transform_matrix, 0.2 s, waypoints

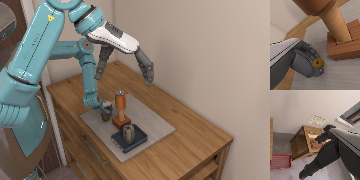R 532 -196 674, 0 0 -100, 100 0 0, 96, tips 15 -12 123, 21 106 124, 4 106 125. L 327 372 29, 0 1 -100, -24 -97 -1, 32, tips 15 -23 124, 24 -69 126, 6 -70 125. Base. Camera 626 -704 1005, -10 81 -58, 99 12 -1
right matrix: 0.000 1.000 -0.002 0.532 1.000 0.000 0.001 -0.196 0.001 -0.002 -1.000 0.674; gripper: 0.096; thumb: 0.015 -0.012 0.123; index: 0.021 0.106 0.124; middle: 0.004 0.106 0.125
left matrix: 0.971 -0.239 -0.001 0.327 -0.239 -0.971 0.007 0.372 -0.003 -0.006 -1.000 0.029; gripper: 0.032; thumb: 0.015 -0.023 0.124; index: 0.024 -0.069 0.126; middle: 0.006 -0.070 0.125
base: 0.000 0.000 0.000

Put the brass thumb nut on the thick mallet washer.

right matrix: 0.000 1.000 -0.002 0.532 1.000 0.000 0.001 -0.196 0.001 -0.002 -1.000 0.673
left gripper: 0.024; thumb: 0.015 -0.027 0.124; index: 0.024 -0.063 0.126; middle: 0.006 -0.066 0.125
